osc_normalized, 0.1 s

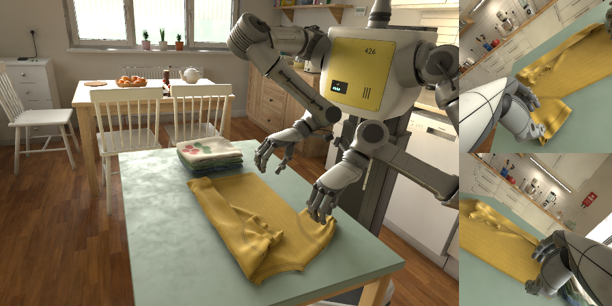R 441 -30 63, 29 -8 -95, 92 -25 30, 46, tips 14 20 134, 25 81 135, 6 82 135, -11 82 132. L 461 193 36, 1 0 -100, -100 5 -1, 34, tips 14 -26 134, 25 -76 135, 7 -76 135, -11 -77 132. Camera 1066 560 489, -56 -72 -41, -80 59 5

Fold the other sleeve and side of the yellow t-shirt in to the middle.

[0.000, 0.000, 0.000, 0.000, 0.000, 0.000, 0.12, 0.000, 0.000, 0.000, 0.000, 0.000, 0.000, 0.000, 0.000, 0.000, 0.000, 0.000, 0.000, -0.002, -0.005, -0.005, 0.002, -0.006, 0.073, 0.24, -0.006, 0.020, 0.000, 0.000, -0.021, 0.000, 0.000, -0.014, 0.000, 0.000, -0.021, 0.000]
